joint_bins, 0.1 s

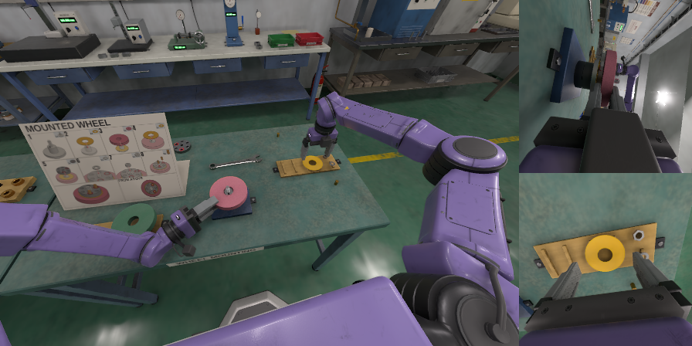R joints 103 54 69 78 69 98 -4, 578 -372 68, 0 -1 -100, -7 -100 1, 94. L joints 117 28 15 124 127 -78 -81, 447 49 77, 48 -88 0, 0 0 100, 19. Torso joints 734. Base. Head -14 50. Camera 125 -19 585, 62 -16 -77, -25 -97 0

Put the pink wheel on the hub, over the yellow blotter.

128 128 128 128 128 128 128 255 126 128 128 127 128 127 128 24 128 128 128 128 128 128
